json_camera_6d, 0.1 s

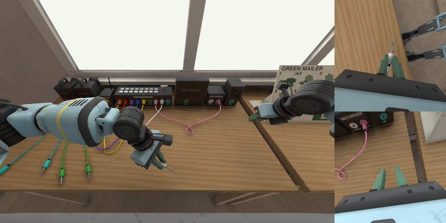R 386 32 493, 0 33 94, 100 0 0, 26. L -23 191 414, 38 77 52, -46 64 -62, 13. Base. Head 0 46. Camera 503, 0 -70 -72
{"right": {"position": [0.386, 0.032, 0.493], "rotation": [0.000, -0.944, 0.330, 1.000, -0.001, -0.002], "gripper": 0.026}, "left": {"position": [-0.023, 0.191, 0.414], "rotation": [0.806, 0.006, -0.593, -0.458, 0.641, -0.616], "gripper": 0.013}, "base": [0.000, 0.000, 0.000], "head": [0.000, 0.798]}

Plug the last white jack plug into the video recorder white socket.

{"right": {"position": [0.386, 0.032, 0.494], "rotation": [0.000, -0.944, 0.331, 1.000, -0.001, -0.002], "gripper": 0.026}, "left": {"position": [-0.017, 0.174, 0.415], "rotation": [0.887, -0.170, -0.429, -0.197, 0.702, -0.684], "gripper": 0.000}, "base": [0.000, 0.000, 0.000], "head": [0.000, 0.797]}
